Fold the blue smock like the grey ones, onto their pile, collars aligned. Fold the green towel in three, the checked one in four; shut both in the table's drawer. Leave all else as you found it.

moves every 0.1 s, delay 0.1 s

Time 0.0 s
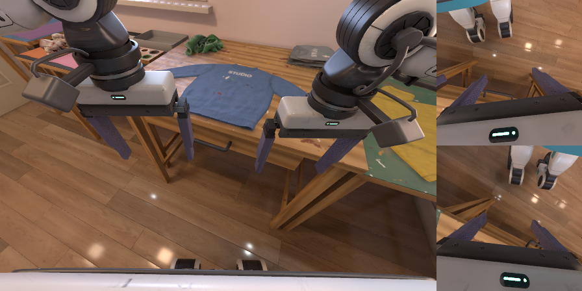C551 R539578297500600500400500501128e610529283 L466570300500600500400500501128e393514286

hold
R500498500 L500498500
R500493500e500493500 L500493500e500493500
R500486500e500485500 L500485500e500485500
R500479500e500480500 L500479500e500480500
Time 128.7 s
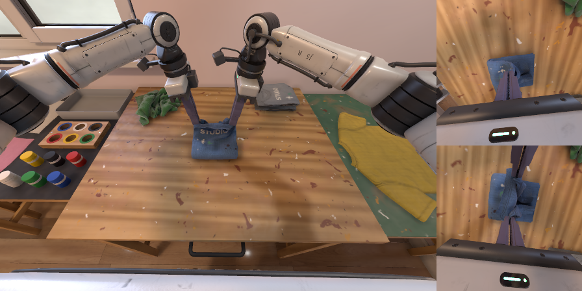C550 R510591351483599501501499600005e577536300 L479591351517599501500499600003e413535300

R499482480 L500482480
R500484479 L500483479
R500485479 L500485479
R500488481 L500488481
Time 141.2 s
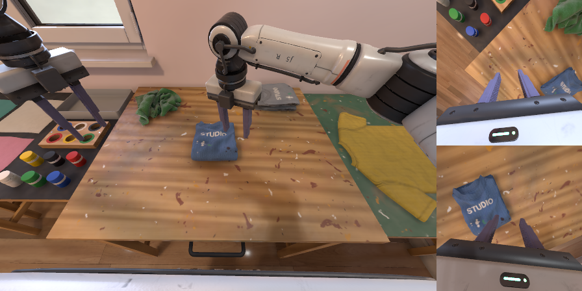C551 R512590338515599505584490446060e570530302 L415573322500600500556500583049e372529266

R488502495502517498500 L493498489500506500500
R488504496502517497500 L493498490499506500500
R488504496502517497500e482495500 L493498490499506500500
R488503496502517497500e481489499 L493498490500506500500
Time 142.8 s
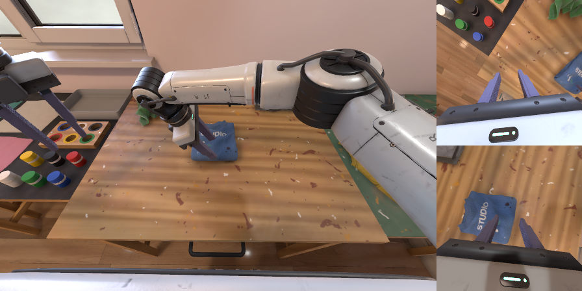C550 R494602331543589517507515401060e537529299 L409571312500600500571500570049e367529256

R495506498505506498500
R497504499504504498500
hold
hold
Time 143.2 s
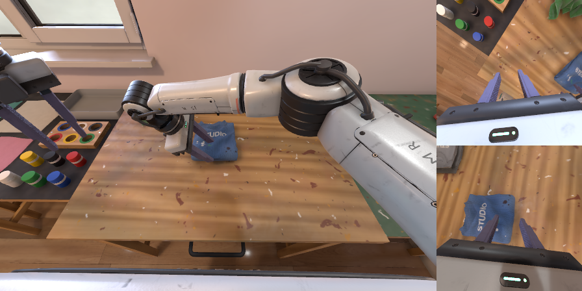C551 R492604330547586520500523403060e531531297 L409571312500600500571500570049e367529256

R500500500
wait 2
R501503501
R503505501
R505508502
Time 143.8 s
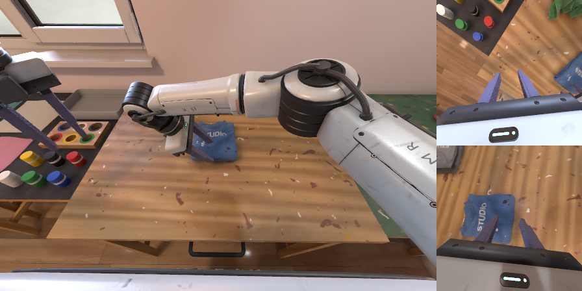C550 R492605331547586520500523403060e531532297 L409571312500600500571500570049e367529256

R506511502
R507513502
R507513502
R505513502
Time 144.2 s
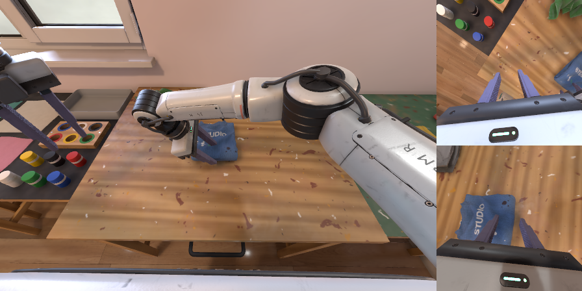C551 R495610331547586520500523403060e533534298 L409571312500600500571500570049e367529256

R503513501
R502510501
R501507501
hold
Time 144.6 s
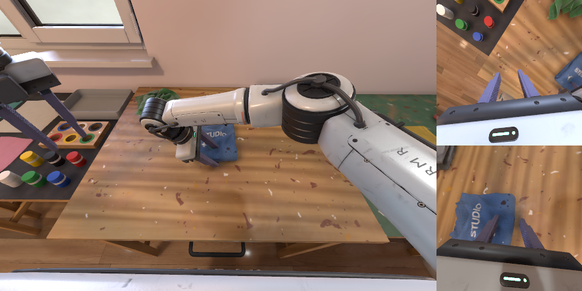C551 R496615332547586520500523403060e534536298 L409571312500600500571500570049e367529256

hold
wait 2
R500501500
R500503500
R500505500
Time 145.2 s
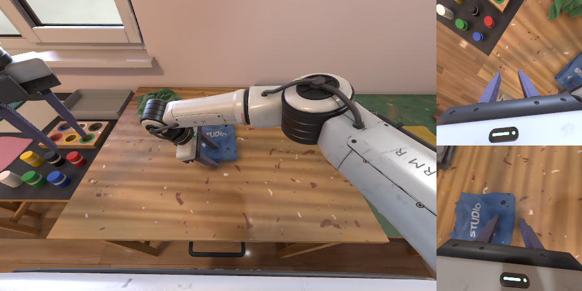C550 R496615332547586520500523403060e534537298 L409571312500600500571500570049e367529256

R500506499
R500507499
R500506500
hold
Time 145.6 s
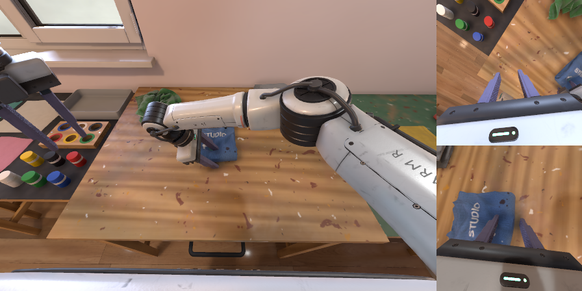C550 R496617332547586520500523403059e533538298 L409571312500600500571500570049e367529256

hold
R500505500
R500504500
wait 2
R500504500500500501495
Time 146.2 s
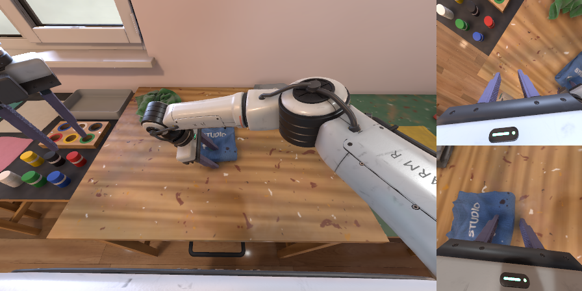C550 R496617332547586520500522403059e533538298 L409571312500600500571500570049e367529256

hold
R500504501501500500489
R501503503
R501503503500500500493
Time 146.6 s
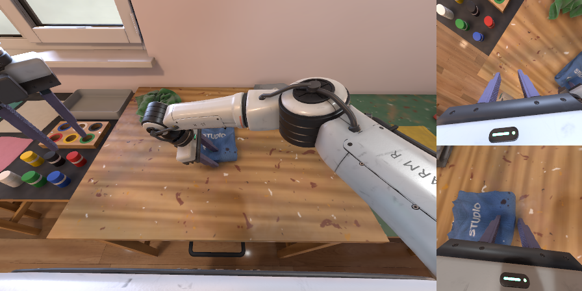C550 R496617332547586520500522403049e533538298 L409571312500600500571500570049e367529256

R501503504
R500503503500500500494
R501503503
R501503502500500500493
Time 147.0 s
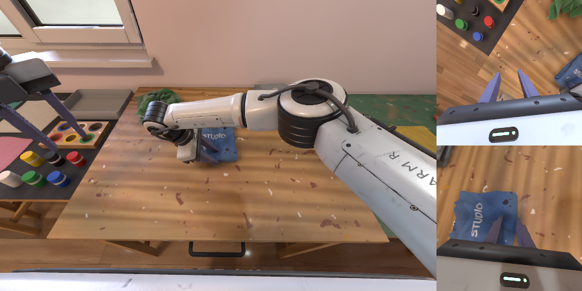C550 R496617333547586520500522403036e533539298 L409571312500600500571500570049e367529256

hold
R500504501500500501494
R500504502
R500504502499500500493
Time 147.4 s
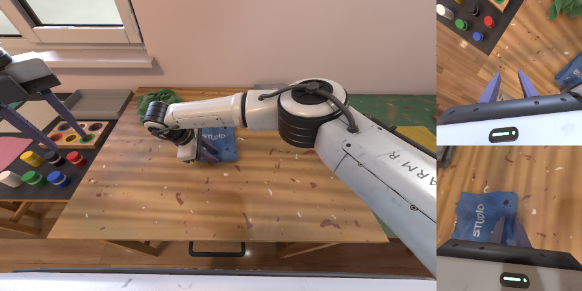C550 R496617334547586521500524403025e533539298 L409571312500600500571500570049e367529256

R500504502
R500505502499500500492
R500505502499500501500
R499505501499500501493
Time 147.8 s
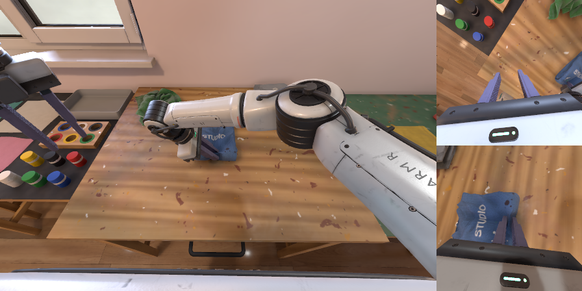C550 R496617335548585521500524403014e532539298 L409571312500600500571500570049e367529256

R499504502
R499505502499500501495
R500505502499500501495
R500504502
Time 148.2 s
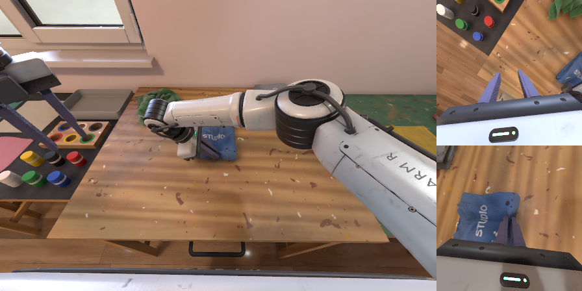C550 R496617336548585520499523403008e532539298 L409571312500600500571500570049e367529256

hold
hold
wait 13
R500499501
R500497502
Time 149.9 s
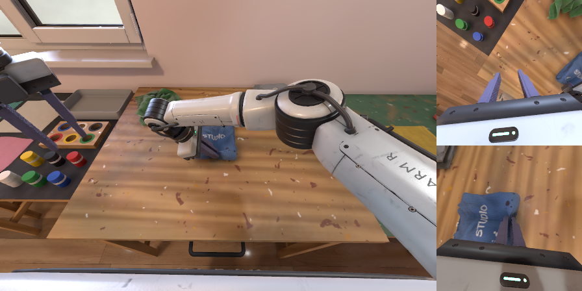C550 R496617336548586520500523403008e532539298 L409571312500600500571500570049e367529256

R500494502
R500489502
R501483502
R501480503
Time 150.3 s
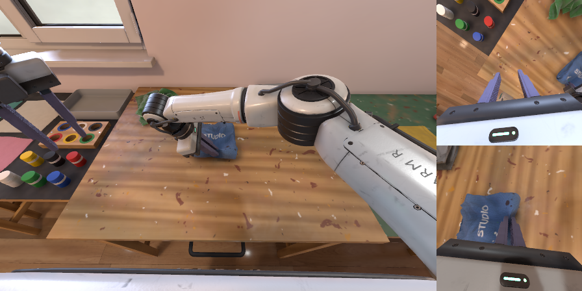C550 R496613336547586520500523403008e533536298 L409571312500600500571500570049e367529256

R501477505
R501476506
R501476506
R501476507
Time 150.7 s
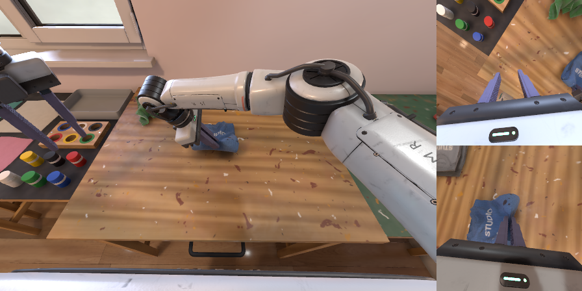C551 R497603339547586520499523403008e534530298 L409571312500600500571500570049e367529256

R502476507
R502476507
R502477506
R502476506499499500500
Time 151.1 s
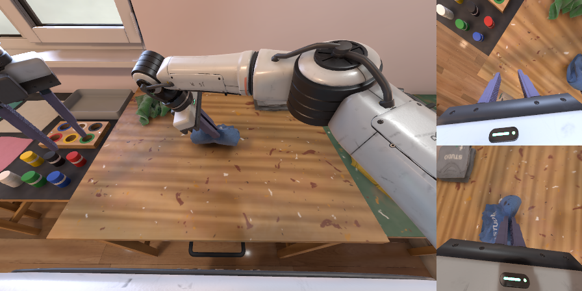C551 R497592342547586520499523403008e534525298 L409571312500600500571500570049e367529256

R503476507499496500500
R505476507498493500500
R506477506498491500500
R506477506498490500500
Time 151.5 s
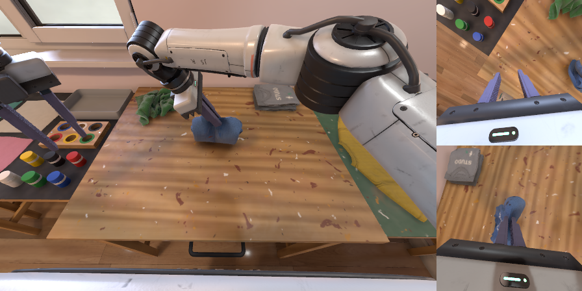C551 R499583344546586521505521402008e536520298 L409571312500600500571500570049e367529256

R506477506498490499500
R506478506497490499500e510483497
R506478506497491499500e509481496
R506479505498491500500e508482497
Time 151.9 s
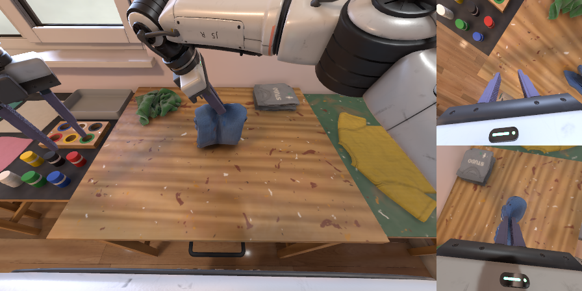C551 R501573347543587524520517404008e540514297 L409571312500600500571500570049e367529256

R505483505498492500500
R504486504499494500500
R503489503499496500500
R502492502499497499500
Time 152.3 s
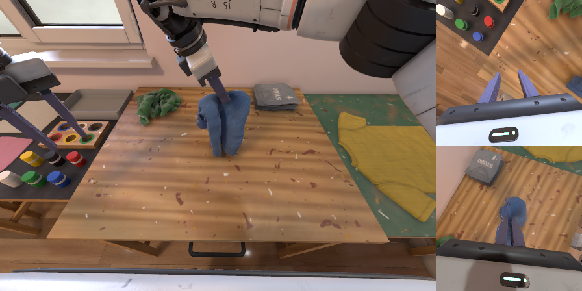C551 R504565349540588527531514406008e544507296 L409571312500600500571500570049e367529256

R501496501500498499500
hold
hold
hold
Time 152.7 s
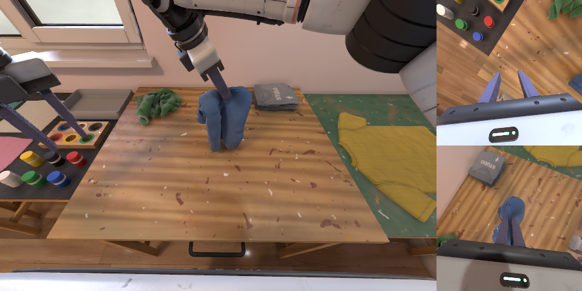C551 R504563349540588527534514407008e544507296 L409571312500600500571500570049e367529256

hold
hold
hold
hold
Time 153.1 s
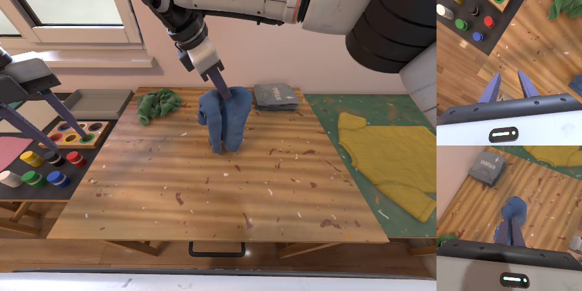C551 R504563349540588527534514407008e544507296 L409571312500600500571500570049e367529256

hold
hold
hold
hold
